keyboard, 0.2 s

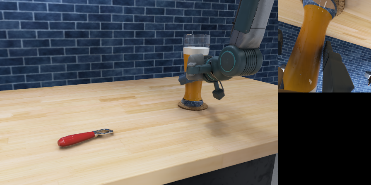R 150 175 829, -37 37 85, -91 1 -40, 90. Camera 269, 0 26 97, 100 -1 0

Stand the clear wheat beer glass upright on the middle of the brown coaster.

> r1 s11
